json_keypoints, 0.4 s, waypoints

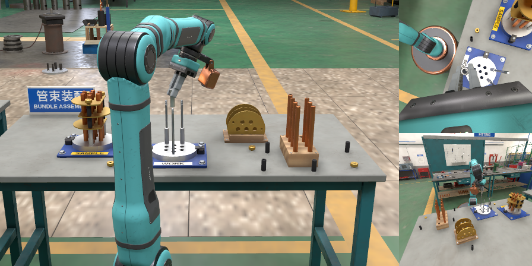R 447 -210 249, -9 46 -88, 98 18 0, 14. Base. Camera -1176 277 680, 89 -32 -32, -34 -94 0
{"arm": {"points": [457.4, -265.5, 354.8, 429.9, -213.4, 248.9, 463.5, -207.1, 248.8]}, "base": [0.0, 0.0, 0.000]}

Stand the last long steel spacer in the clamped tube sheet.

{"arm": {"points": [457.2, -264.7, 238.5, 436.8, -211.4, 132.5, 456.4, -207.7, 132.4]}, "base": [0.2, -0.1, 0.000]}
